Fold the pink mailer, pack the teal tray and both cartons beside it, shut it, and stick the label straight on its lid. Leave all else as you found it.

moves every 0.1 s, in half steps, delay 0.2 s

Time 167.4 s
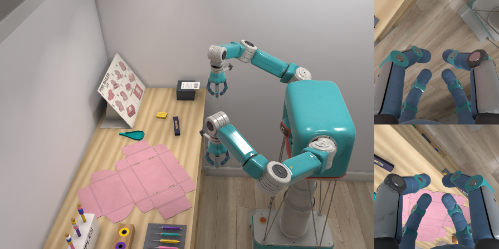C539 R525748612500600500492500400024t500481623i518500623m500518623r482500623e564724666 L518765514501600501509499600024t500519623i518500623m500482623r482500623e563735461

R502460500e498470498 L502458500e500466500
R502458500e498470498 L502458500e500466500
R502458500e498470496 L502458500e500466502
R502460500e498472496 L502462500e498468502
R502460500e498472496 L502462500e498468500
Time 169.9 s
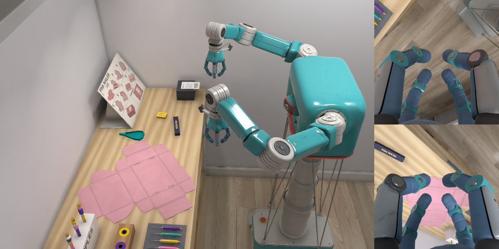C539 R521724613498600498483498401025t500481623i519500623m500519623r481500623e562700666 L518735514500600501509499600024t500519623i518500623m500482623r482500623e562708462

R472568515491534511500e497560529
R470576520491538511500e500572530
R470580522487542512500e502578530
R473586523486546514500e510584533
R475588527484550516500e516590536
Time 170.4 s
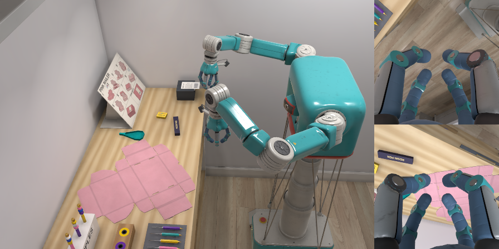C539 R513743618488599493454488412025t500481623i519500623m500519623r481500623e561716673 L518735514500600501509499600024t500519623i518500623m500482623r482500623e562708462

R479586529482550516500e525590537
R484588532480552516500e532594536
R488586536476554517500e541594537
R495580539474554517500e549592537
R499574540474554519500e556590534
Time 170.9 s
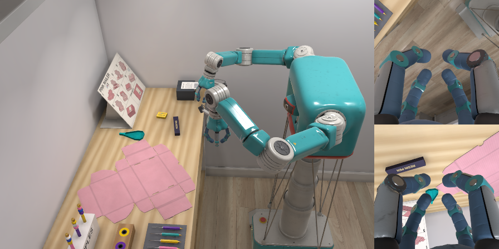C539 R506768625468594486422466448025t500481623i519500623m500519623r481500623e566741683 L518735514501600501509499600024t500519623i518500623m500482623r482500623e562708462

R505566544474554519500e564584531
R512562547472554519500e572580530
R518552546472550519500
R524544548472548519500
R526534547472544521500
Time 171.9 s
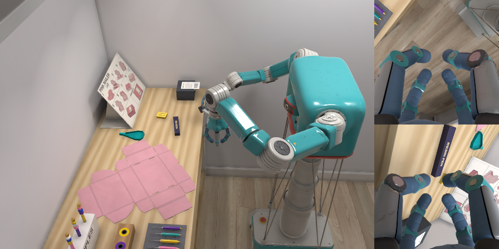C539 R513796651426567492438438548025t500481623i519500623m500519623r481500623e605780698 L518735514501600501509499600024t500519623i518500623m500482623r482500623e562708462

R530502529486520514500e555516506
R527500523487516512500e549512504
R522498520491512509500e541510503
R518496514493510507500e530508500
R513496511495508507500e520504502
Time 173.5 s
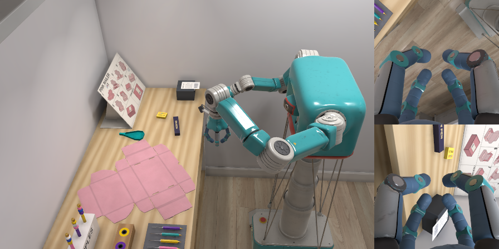C539 R522797661415553501463440571025t500481623i519500623m500519623r481500623e629795690 L518735514501600501509499600024t500519623i518500623m500482623r482500623e562708462

R502498500e505526439
Re502512468
R502498500500500500500
hold
hold
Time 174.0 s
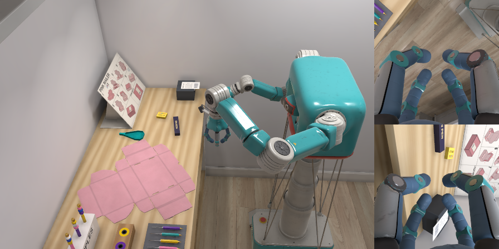C539 R523797661415553501463440571025t500481623i519500623m500519623r481500623e631802674 L518735514501600501509499600024t500519623i518500623m500482623r482500623e562708462

hold
L502498500
L503502506504498500500
L502512514510492499500
L501524522516486496500
L500532532524478495500e505516489
L499538540531472492500e508516485
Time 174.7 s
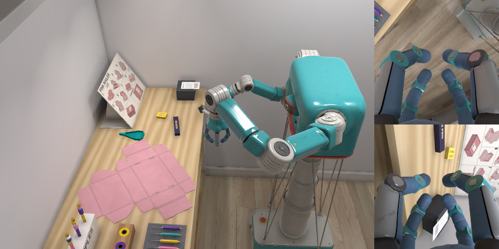C539 R523797661415553501463440571025t500481623i519500623m500519623r481500623e631802675 L518737516501600504506496600024t500519623i518500623m500482623r482500623e562709462

L500542548539464487500e510520483
L502544552542458483500e508528483
L501542556546452476500e514534478
L498536555549444472500e512534480
L494532551548440466500e519534476
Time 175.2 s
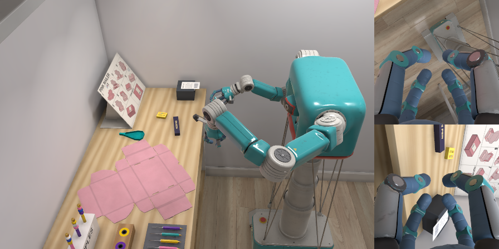C539 R523797661415553501463440571025t500481623i519500623m500519623r481500623e631802675 L518748528506593535475467591024t500519623i518500623m500482623r482500623e563715458

L489526544550436462500e521530475
L482524536549434458500e520534478
L477516525547434456500e520530480
L473518513543436455500e522528479
L470518502539440457500e518526484
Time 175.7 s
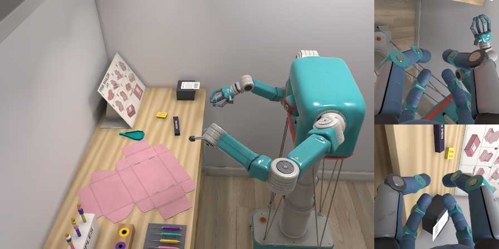C539 R522797661415553501463440571025t500481623i519500623m500519623r481500623e630803675 L515756543500565576420455539024t500519623i518500623m500482623r482500623e568724452

L469520492536446462500e516522486
R500496500 L472518485530452466500e520518484
L476516485525460471500
L482512486520468478500
L489510489512478484500
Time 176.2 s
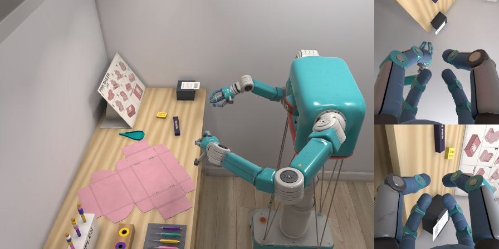C539 R522797661415553501463440571025t500481623i519500623m500519623r481500623e630803675 L506761543475540588403489478024t500519623i518500623m500482623r482500623e573730448

L495504493507488491500
hold
L500496500
hold
hold
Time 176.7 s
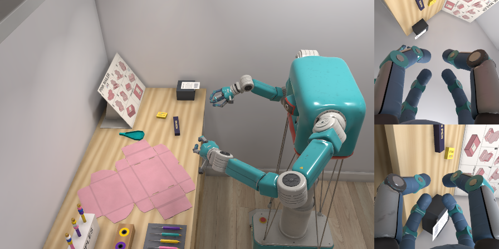C539 R522797661415553501463440571025t500481623i519500623m500519623r481500623e630802675 L503764540465535587408505461024t500519623i518500623m500482623r482500623e575732446

hold
L501496506504498498500
L496494517511492493500
L493490529522486485500
L491488539535480476500
L485486546544474467500
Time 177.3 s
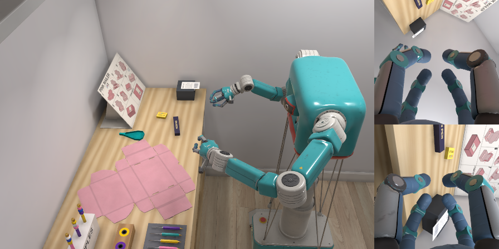C539 R522797661415553501463440571025t500481623i519500623m500519623r481500623e630802675 L502763542463532587409509459024t500519623i518500623m500482623r482500623e574733447

L482486548553468457500
L479490547562464448500
L478496539569460439500
L477506527574456431500e498580538
L480518516578454424500e503578542
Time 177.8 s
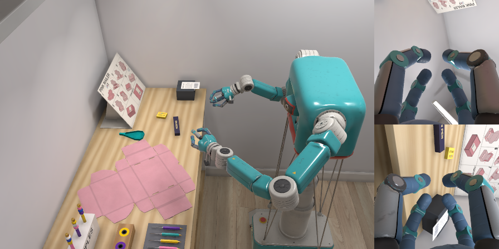C539 R522797661415553501463440571025t500481623i519500623m500519623r481500623e630802675 L497760554447509585435559453024t500519623i518500623m500482623r482500623e571747453

L485532510579454422500e509580545
L492550501577454420500e516582548
L502562496575452421500e522580550
L511572493571452421500e528574549
L523574493564456426500e530566549
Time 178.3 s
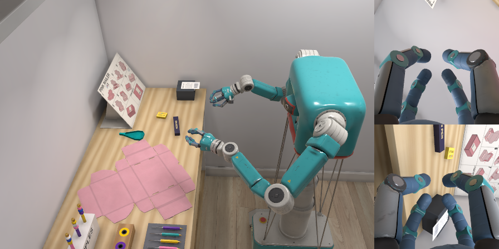C539 R522797661415553501463440571025t500481623i519500623m500519623r481500623e630802675 L491768557419505558510599505024t500519623i518500623m500482623r482500623e572769465

L532572494555460433500e531558545
L536568496547462440500e529548541
L536556498538468449500
L534544500529474458500
L528530501519482470500
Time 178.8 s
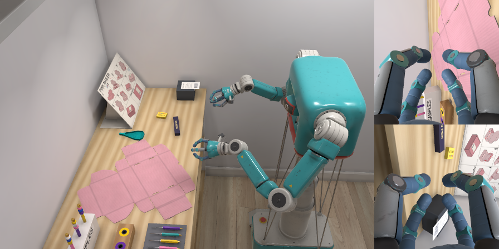C539 R522797661415553501463440571025t500481623i519500623m500519623r481500623e630802675 L497789555414538534551554567024t500519623i518500623m500482623r482500623e580786477

L518518502510490483500
hold
hold
hold
hold
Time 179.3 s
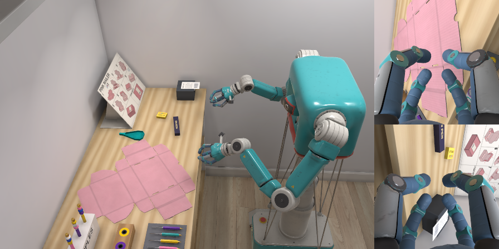C539 R522797661415553501463440571025t500481623i519500623m500519623r481500623e630802675 L503797555421553530550529582024t500519623i518500623m500482623r482500623e585791483

hold
Le512514515
Le529530537
L502496502e538538550
Le541534556
Le541530560
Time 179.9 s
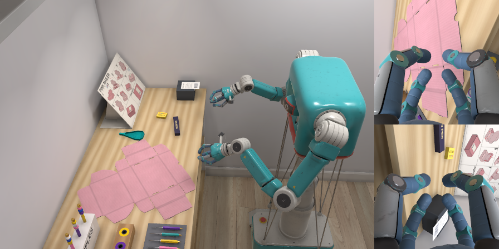C539 R522797661415553501463440571025t500481623i519500623m500519623r481500623e630802675 L503797555421553530550529582024t500519623i518500623m500482623r482500623e588794486

L500498502e538526562
Le528518547
hold
hold
hold
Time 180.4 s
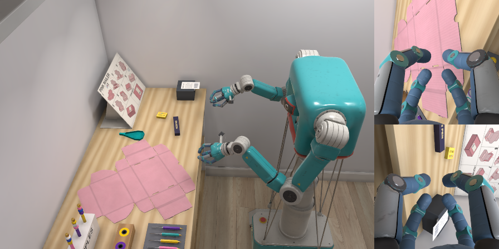C539 R522797661415553501463440571025t500481623i519500623m500519623r481500623e630802675 L503797555421553530550529582024t500519623i518500623m500482623r482500623e597802501

B496500506
L502496500 B486500520
L506494497 B475499539
R510492497 B466500553
R504496498 L506496497 B461501562
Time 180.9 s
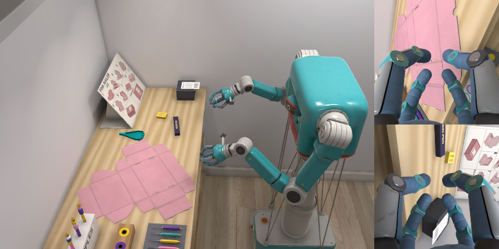C539 R523798657415553498460440570025t500481623i519500623m500519623r481500623e631802674 L507798551420553527547529583024t500519623i518500623m500482623r482500623e602802501

B460501568
R498498498 B464502570
B471503561
B482504549
R496500500 B494504536
